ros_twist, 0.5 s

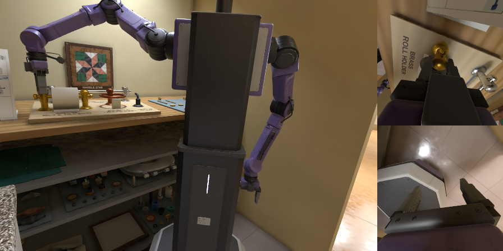R 199 -242 420, 0 0 -100, 0 -100 0, 94. L 17 739 958, 0 -1 -100, 64 76 0, 37. Base. Camera -774 35 1082, 96 7 -27, 10 -99 7

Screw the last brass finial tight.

right_twist: {linear: {x: 0.000, y: 0.000, z: 0.000}, angular: {x: 0.00, y: 0.00, z: 0.00}}
right_gripper: {position: 0.094}
left_twist: {linear: {x: 0.000, y: 0.000, z: 0.002}, angular: {x: 0.01, y: 0.00, z: -1.22}}
left_gripper: {position: 0.000}
cmd_vel: {linear: {x: 0.000, y: 0.000}, angular: {z: 0.000}}
